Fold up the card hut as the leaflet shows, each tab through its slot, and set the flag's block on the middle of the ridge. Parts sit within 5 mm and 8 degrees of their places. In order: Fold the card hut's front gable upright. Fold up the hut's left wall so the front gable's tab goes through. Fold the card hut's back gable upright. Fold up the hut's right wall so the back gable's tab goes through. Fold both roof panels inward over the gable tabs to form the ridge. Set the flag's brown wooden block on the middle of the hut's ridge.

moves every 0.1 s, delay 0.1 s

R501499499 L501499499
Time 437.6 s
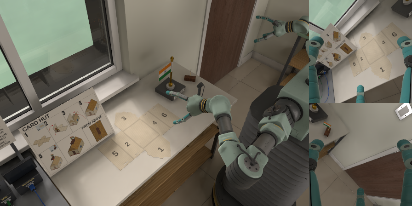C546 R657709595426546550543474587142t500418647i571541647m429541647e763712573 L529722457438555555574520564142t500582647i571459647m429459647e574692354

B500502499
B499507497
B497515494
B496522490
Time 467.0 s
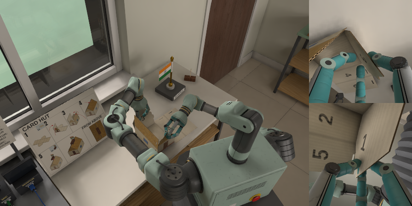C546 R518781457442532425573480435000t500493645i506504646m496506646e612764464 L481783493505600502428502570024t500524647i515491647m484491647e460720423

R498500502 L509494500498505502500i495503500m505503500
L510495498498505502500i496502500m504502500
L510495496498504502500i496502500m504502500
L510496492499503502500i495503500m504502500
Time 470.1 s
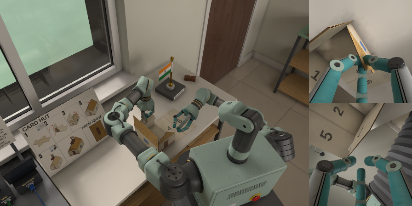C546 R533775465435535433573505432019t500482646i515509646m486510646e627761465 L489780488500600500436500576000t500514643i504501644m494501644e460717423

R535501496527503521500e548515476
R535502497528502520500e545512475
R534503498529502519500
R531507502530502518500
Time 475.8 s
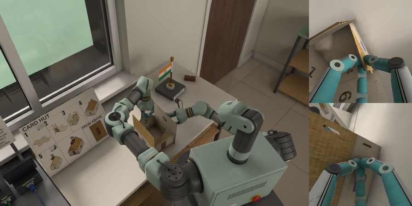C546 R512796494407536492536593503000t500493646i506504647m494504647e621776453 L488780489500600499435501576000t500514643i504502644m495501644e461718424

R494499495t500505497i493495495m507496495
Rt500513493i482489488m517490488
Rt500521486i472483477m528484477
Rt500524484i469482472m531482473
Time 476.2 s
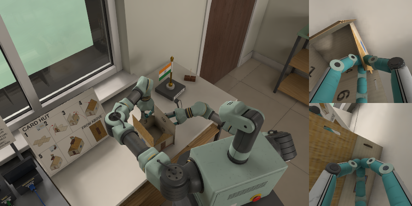C546 R511795493407536493536593503000t500494645i506504646m494504646e620776453 L488780489500600499435500576000t500514643i504502644m495501644e461718424

Rt500524484i469482472m531482473
hold
R498500496 Lt500487493i477510482m522510483
R502498498500500500500 L501500498t500496498i491504495m508504495
R507495499 L501498498t500501500i501500500m499500500
R511492500500501499500 L500496499t500502500i501499500m498499500
R514490502 L499492500t500503500i502498500m498499500
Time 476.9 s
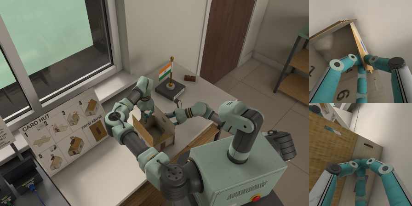C546 R511795493407536492536593503000t500495645i505504646m495504646e621776453 L488780488500600499435501576002t500515643i505501645m494501645e460718424

R513489501500500498500 L498475500501502499500t500502500
R511489500500500497500 L496458498503505497500
R508489497501499496500 L492453492508513495500i501499500m499499500
R506489496501499495500 L489460485512520493500t500501502i508494501m493494501
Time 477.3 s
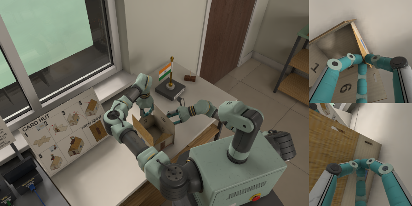C546 R516792494408538493538593503000t500495645i505504646m495504646e626775454 L487773489501600500437501578007t500518643i507500645m492499645e459714423

R504489495501499495500t500521486i472484476m528483476 L486469479516526492500i508493501m492493501
R503488495500499495500t500515491i479488484m521488484 L485475477518528492500t500500502i507493501m493493501
R503489495500499494500t500508495i486492491m513492491 L485482474520529493500i504495501m496496501
R504488495501498494500t500502498i495497497m505497497 L486489472521528494500t500500501
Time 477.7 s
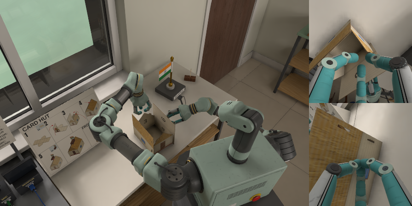C546 R517789492410544492543590504000t500495645i505504646m495504646e628772457 L483761483513598516461490591018t500519645i514494646m485493646e447711410

R504489495501498494500t500500499i497498498m503499498 L486495469522528496500m499499501
R504488494501498494500i497498498m503499498 L486499467522527497500
R503489494500499494500 L485501466524526498500m500499500
R503488494500499494500 L486502467525525499500
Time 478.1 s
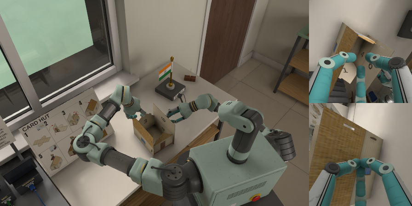C546 R519785491414550491550586506000t500492646i507504647m494504646e629768460 L478759474527590534493466594022t500519646i516491646m483491647e434717390

R503489495501499494500 L489506469526524501500
R503488495501498495500 L493511472526523502500
R503489495501499495500 L498519475527522503500
R502488495500499496500 L502526479527520504500
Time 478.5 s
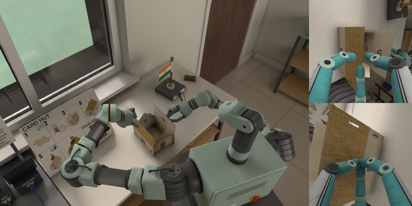C546 R519782489418556490556583507000t500492646i507504647m493504646e629763463 L474761463539577551519439577022t500519646i516491646m484491646e428723367

R500488494500499496500t500503499 L510534484522516504500
R499487494500499497500e493493506 L516537489516511503500
R497487494500499498500 L522525499
R495487493500499498500 L523509508
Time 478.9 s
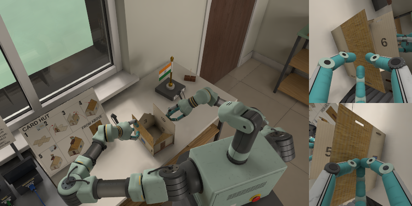C546 R519778487421560490560580508000t500492646i507504647m493504646e629760466 L477771457548563561536423552022t500519646i516491646m484491646e428729354

R490488491 L525499515501500500500
R486492488m504498498 L525498516
R483497485 L524502515
R482499484 L521504513t500501501
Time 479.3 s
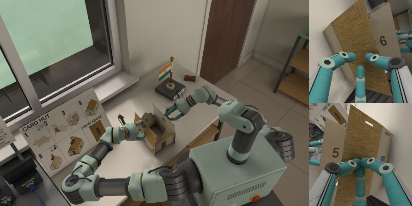C546 R516775484422562489561579509000t500493646i507504647m493504646e625758467 L485774461549561562537421549021t500518646i516491646m484491646e430733360

R482502485 L516504510
R484504487 L511503507
R488505489t500511494i484491489m515491490 L508502505
R492504492t500521487i474485478m526485479 L506502503m499501501
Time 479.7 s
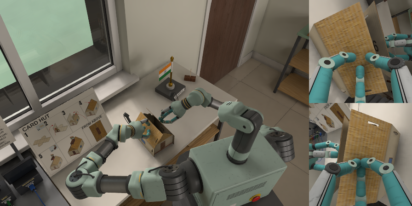C546 R510775480422562489561579509000t500493646i507504647m494505646e620760467 L490776465549561562537421549022t500519647i516491646m484490646e431736365

R494503494t500525483i469482472m530482473
R496503496 L503500500m498501501
hold
Ri469482473m529481474
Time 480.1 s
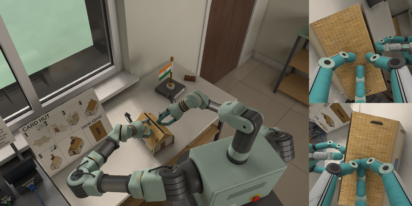C546 R507777477422562489561579509000t500495645i506503646m496504645e618761466 L491777466549561562537421549021t500519647i516491646m485491646e432737367

Rt500521486i472484476m526484477 Lm497500501
Rt500515491i479487484m520488485
Rt500508495i487492491m512493492 L502499500
R503497500500501500500t500504497i492494494m508496495 L501498499m496499502
R518486508500503500500t500494499i502500498m497502499 L494490494
R536473517500506499500t500474502i521511502m478513503 L486482488500498501500m496499502
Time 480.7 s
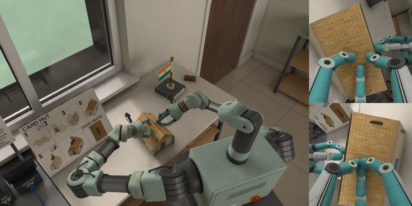C546 R507777477422562489561578508000t500493646i507503646m495504646e618761466 L491777466549561562537421549022t500519647i516491646m484491647e432737367

R555468521499514498500t500464501i531517501m470517502e544487505 L481475485499495501500m499500500
R566472517498521496500t500472501i531518501m469518501e552490500 L482475485497491501500m501500499
R571478514498526495500t500482499i519512499m480511499 L483477487496487501500m502500499
R572480513498527495500t500493499m490505499 L484478489495483502500
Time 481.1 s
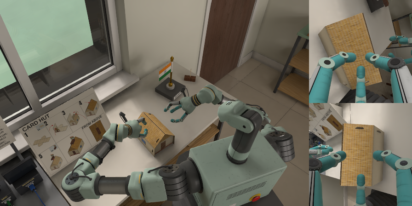C546 R526767484424564503564577496065t500459647i536519647m466521648e631757467 L485769462544563564535422553023t500519647i516491646m482490647e429732361

R572481513498528495500i502502500 L484478491494480502500
R572481513498528495500m499500500 L485479492494479502500
R572481513497528494500 L485479493494478502500
R572481513497528494500i499500500m501499500 L485479492494479502500
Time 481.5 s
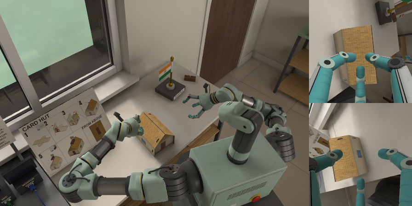C546 R552761490433569526563572472077t500454646i540522647m460524647e652752465 L478762458526569568522427565023t500519647i516491646m483490647e428727357

R572480513497529494500t500501501 L484478492494479502500
R571480513498529494500i499500500 L484478492494479502500
R571480513498528494500 L485479492494478502500
R567482513498526495500 L486480492494480502500
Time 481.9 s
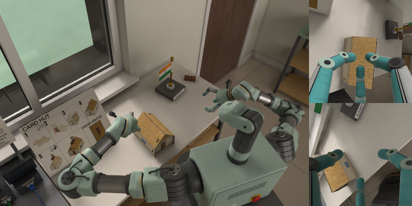C546 R578755496450574545554567448075t500455647i540523647m461523647e668742461 L472755456507574567505433574023t500519647i516491646m483490647e428724359

R547487509498519496500 L491486494496486501500
L496492497498493501500
R505497500500503499500
hold
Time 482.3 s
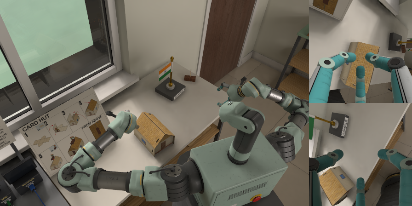C546 R593751499463577552544564437075t500455647i540522647m461523647e678733457 L469751454495577564494436576023t500519647i516491646m483490647e428721363

R500499499
hold
hold
R501499499
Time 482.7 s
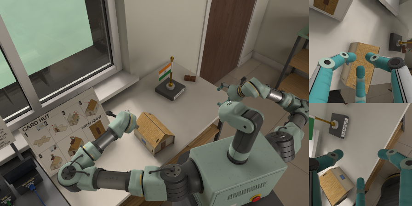C546 R593751499464577553544564437075t500455647i539522647m461523647e678733457 L468751454495577564494436577023t500519647i516491646m483490647e428721363

R501499499 L500499499
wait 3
B500499502
B500496508
B500493517
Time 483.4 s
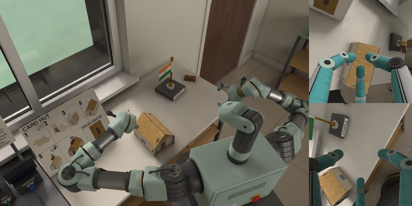C546 R593751499464577553544564437075t500455647i539522647m461523647e678733457 L468751454495577564494436577023t500519647i516491646m483490647e428721363

B500489526
B499484535
B499480543
B500477551
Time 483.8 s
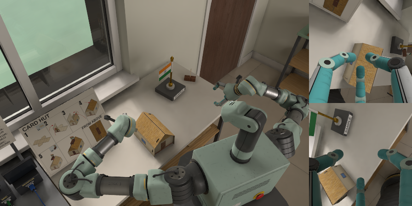C546 R587751501460577550549564440075t500455647i539522647m461523647e675733466 L466751448491577563488436576023t500519647i516491646m483490647e432721354

B500475558
B500472564
B500469570
B500467575
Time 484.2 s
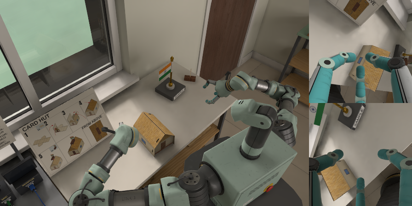C546 R574751506452577542558564449075t500455647i539522647m461523647e666733485 L463751433480577561476436573023t500519647i516491646m483490647e445721335

R502499500 B500465578
B501464581
B501463583
B501463584
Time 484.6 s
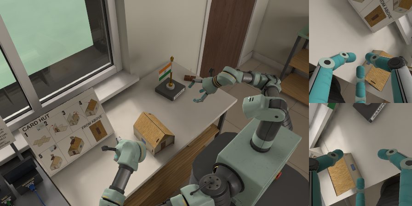C546 R555751508444577531568564464075t500455647i539522647m461523647e649733509 L464751411467577555460436565023t500519647i516491646m483490647e468721312

B500463584
B500464583
B501465580
B501466577
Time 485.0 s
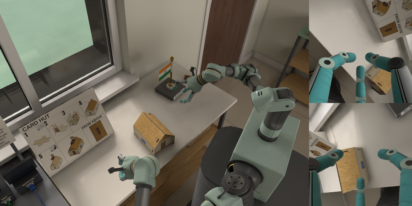C546 R533751505438577516575564482075t500455647i539522647m461523647e625733529 L469751389454577545445436554023t500519647i516491646m483490647e498721294

B500468573
B500470568
B500472561
B500475555
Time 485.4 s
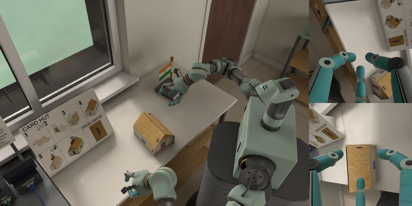C546 R516751499436577502577564498075t500455647i539522647m461523647e600733542 L478751372446577534435436540023t500519647i516491646m483490647e527721285

B499479548
B499483540
B500487531
B500490522
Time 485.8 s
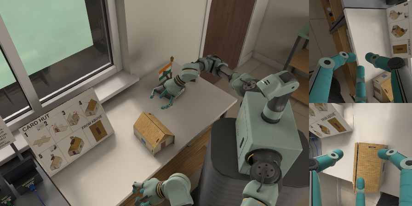C546 R505751493437577492576564509075t500455647i539522647m461523647e582733548 L487751362441577526430436531023t500519647i516491646m483490647e548721283

B500494513
hold
hold
hold
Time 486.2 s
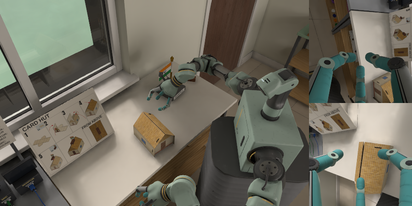C546 R502751490437577490576564513075t500455647i539522647m461523647e577733549 L489751359440577523428436527023t500519647i516491646m483490647e554721283

hold
hold
hold
R509497522494508495500
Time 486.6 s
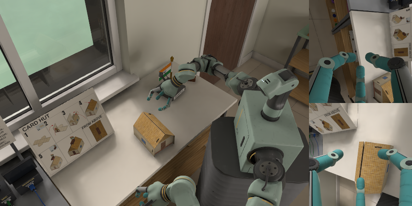C546 R502751490437577490576564513075t500455647i539522647m461523647e577733549 L489751358440577523428436527023t500519647i516491646m483490647e554721283

R518496544489517490500
R528497560485524486500
R535500561485526485500
R541504559486528485500
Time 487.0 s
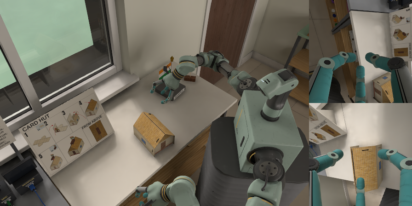C546 R509751505445583491583554489075t500455647i539522647m461523647e587730553 L489751358440577523428436527023t500519647i516491646m483490647e554721283

R544508557487529485500
R547510556488530485500
R547510556489531485500
R548508556490531486500
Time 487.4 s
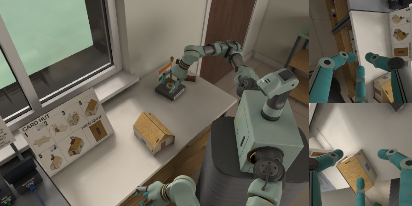C546 R525754526458591494581534452075t500455647i539523647m461523647e609717559 L489751358440577523428436527023t500519647i516491646m483490647e554721283

R548508556491531486500e541434490
R547509556492532486500e531457490
R544511557493532486500e521475492
R536514559495532487500
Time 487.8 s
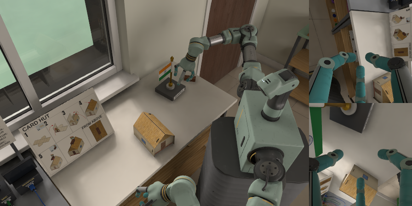C546 R541758546473596497559514421075t500455647i539523647m461523647e625692557 L489751358440577523428436527023t500519647i516491646m483490647e554721283

R528518562497532487500
R522521564498532487500
R519523566499533487500
R517524567501533487500
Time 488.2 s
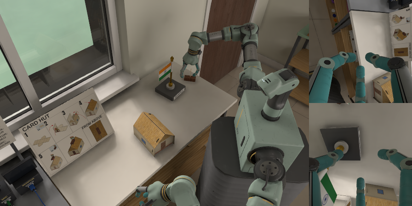C546 R551765569488599500525503403075t500455647i539523647m461523647e626689556 L489751358440577523428436527023t500519647i516491646m483490647e554721283

R517524568502532488500
R517524567503527490500
R517523563503521492500
R513517542502513495500
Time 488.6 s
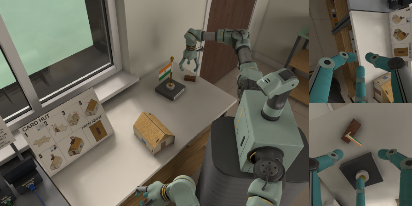C546 R557774593503600503489503401075t500455647i539523647m461523647e618700559 L489751359440577523428436527023t500519647i516491646m483490647e554721283

hold
hold
hold
hold
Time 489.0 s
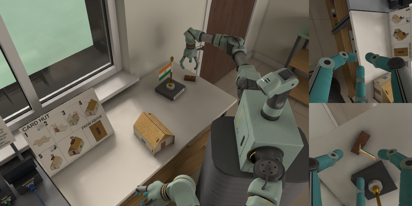C546 R559777602506600503481504402075t500455647i539523647m461523647e614712559 L489751359440577523428436528023t500519647i516491646m483490647e554721283

hold
hold
R501499498
R501498497
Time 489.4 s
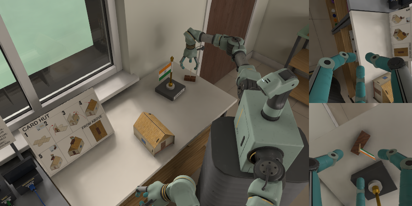C546 R559777601506600504481505402075t500455647i539523647m461523647e614712559 L489751359440577523428436527023t500519647i516491646m483490647e554721283

L501500498
hold
hold
hold
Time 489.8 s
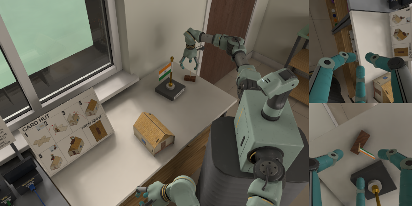C546 R559777601506600504481505402075t500455647i539523647m461523647e614712559 L489751358440577523428436527023t500519647i516491646m483490647e554721283

R508511500
R513524501500501500500
R513538501
R508545500
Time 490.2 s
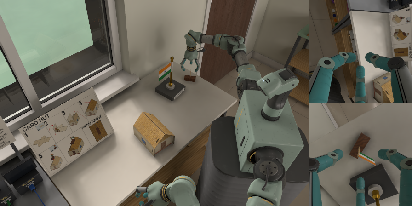C546 R562783601507600504481505402075t500455647i539523647m461523647e614710559 L489751358440577523428436527023t500519647i516491646m483490647e554721283

R503549499
R501548498
R501540499e492529497
R501530499
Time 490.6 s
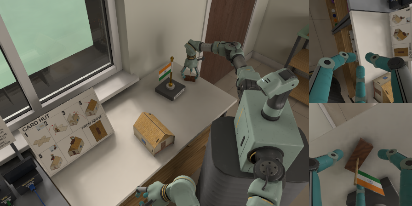C546 R562800602506600503480505402075t500455647i539523647m461523647e613720559 L489751358440577523428436527023t500519647i516491646m483490647e554721283

R501517499
hold
hold
hold
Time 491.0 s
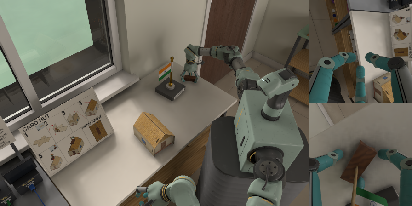C546 R563807602506600504480505402075t500455647i539523647m461523647e611725558 L489751358440577523428436527023t500519647i516491646m483490647e554721283

hold
hold
R501497499
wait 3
Rt500504500i496498500m504498500
Rt500512500i489494500m511494500
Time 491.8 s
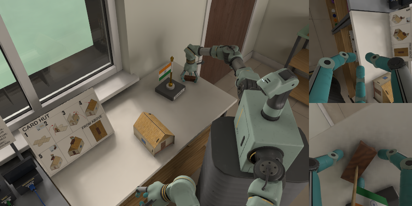C546 R562806602506600504480505402074t500455647i539522647m461523647e611725558 L489751358440577523428436527023t500519647i516491646m483490647e554721283

Rt500513500
Rt500513500i489494500m511493500
Rt500513500i489494500m511493500
Rt500513500i489494500m511493500
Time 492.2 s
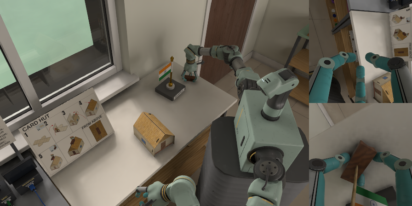C546 R562806602506600504480505402047t500470647i528516647m472516647e611725558 L489751358440577523428436527023t500519647i516491646m483490647e554721283

Rt500500499i500499499m512493499
Rt500506497i496496497m504495497
Rt500512495i490492495m509492494
Rt500518493i484490493m512491492
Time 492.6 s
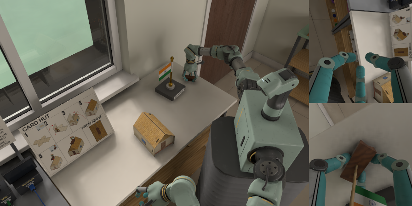C546 R562806602506600504480505402038t500470648i523515646m480514647e611725558 L489751358440577523428436527023t500519647i516491646m483490647e554721283

R501494499t500519493i485489493m513489492
R501478497500499500500i491489495m509489495
R500459493500497500500i498489497m503489497
R498449480499488501500i500489498m501488498
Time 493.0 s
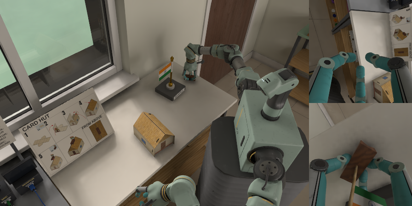C546 R562803602506600504481505402028t500472647i513514643m487514643e612723558 L489751358440577523428436528023t500519647i516491646m483490647e554721283

R495450464498479501500
R494454451498472500500i500488498m501487498
R493456444498468500500
R492457442498466501500i501487498m500487497
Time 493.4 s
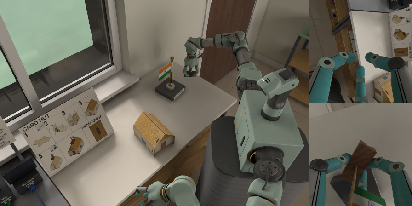C546 R560786589505600504506504400028t500471647i513513644m487513644e616703559 L489751358440577523428436527023t500519647i516491646m483490647e554721282

R492458441497465501500t500518493i493491495m506490495
R490459442497465501500
R487462442498465501500e503481495
R480469442498465501500e494492498
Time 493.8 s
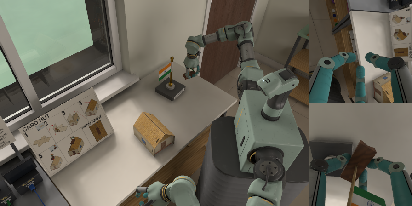C546 R557771569503600503547502412028t500471647i513514643m488514644e620687556 L489751358440577523428436527023t500519647i516491646m483490647e554721283

R472478441499466501500
R468484443499467501500
R466487445499468501500
R466487446499467502500
